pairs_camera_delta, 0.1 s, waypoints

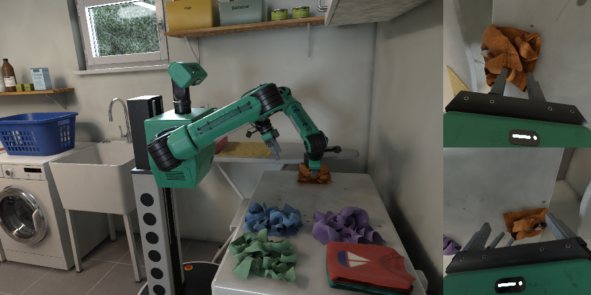R 271 30 1454, 47 87 15, 23 -28 93, 110. L 419 103 1372, 21 59 78, -18 81 -56, 38. Base. Camera 551, -6 -96 -26

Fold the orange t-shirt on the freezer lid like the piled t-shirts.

R: position x=+0 y=+0 z=+0 rotation rx=-0.3 ry=+0.1 rz=-0.1 | L: position x=-1 y=-19 z=-5 rotation rx=+0.3 ry=+0.1 rz=-0.2 grip=+10 | base forward=+0 left=+0 turn_left=+0.0
